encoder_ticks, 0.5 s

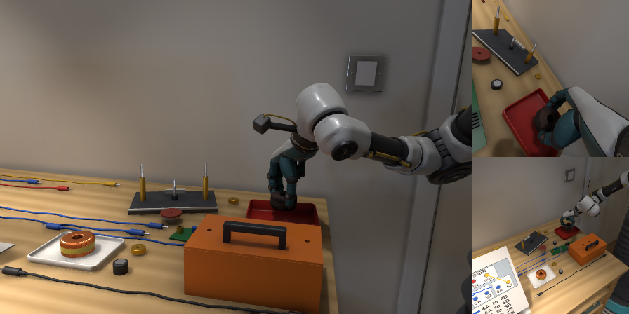R joints -10 47 131 9 -112 93, 325 -444 884, 0 0 -100, 24 -97 0, 48, tips 15 15 125, 24 78 125, 5 79 126, -10 42 56, -22 42 51. Torso joints 322. Base. Camera 454 262 1138, -4 -97 -23, -100 3 3
1934,2582,3536,2150,775,3107,48,15,15,125,24,78,125,5,79,126,-10,42,56,-22,42,51,322,0,0,2048

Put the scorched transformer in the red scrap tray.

1930,2497,3476,2060,834,3048,33,17,45,117,23,64,123,6,63,122,-10,43,56,-21,41,52,322,0,0,2048
